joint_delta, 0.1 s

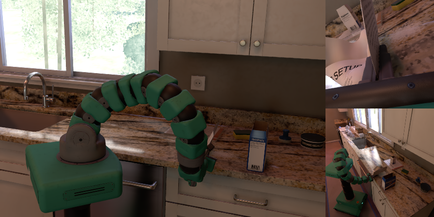R joints 18 23 29 29 65 21 8, 566 1 41, 70 71 -5, 68 -69 -24, 2. Torso joints 423. Camera -260 -1191 619, 44 86 -26, 89 -45 3

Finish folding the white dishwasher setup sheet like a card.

R489500514499483496413498
